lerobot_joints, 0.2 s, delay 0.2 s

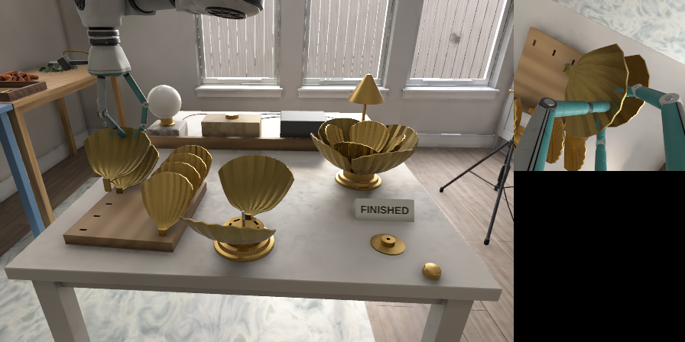R joints 75 21 -81 66 -102 89 -125, 589 -38 149, -4 1 -100, 98 -19 -4, 34, tips 0 11 189, 25 16 200, -24 17 200. Torso joints 461. Base. Camera -160 -340 418, 90 -1 -43, -2 -100 -1
{"j1.pos": 75.0, "j2.pos": 20.7, "j3.pos": -81.3, "j4.pos": 65.8, "j5.pos": -102.3, "j6.pos": 88.7, "j7.pos": -124.8, "grip.pos": 19, "thumb_x.pos": 0.0, "thumb_y.pos": 10.8, "thumb_z.pos": 189.3, "index_x.pos": 24.5, "index_y.pos": 16.3, "index_z.pos": 199.6, "middle_x.pos": -24.2, "middle_y.pos": 17.0, "middle_z.pos": 199.8, "t1.pos": 460.8, "forward.pos": 0.0, "left.pos": 0.0, "turn_left.pos": 0.0}

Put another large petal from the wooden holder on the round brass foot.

{"j1.pos": 77.8, "j2.pos": 37.7, "j3.pos": -77.7, "j4.pos": 86.1, "j5.pos": -98.2, "j6.pos": 95.4, "j7.pos": -98.9, "grip.pos": 18, "thumb_x.pos": 0.0, "thumb_y.pos": 27.8, "thumb_z.pos": 179.4, "index_x.pos": 20.0, "index_y.pos": -0.6, "index_z.pos": 196.4, "middle_x.pos": -18.2, "middle_y.pos": 0.3, "middle_z.pos": 196.6, "t1.pos": 460.8, "forward.pos": -0.1, "left.pos": -0.1, "turn_left.pos": 0.0}
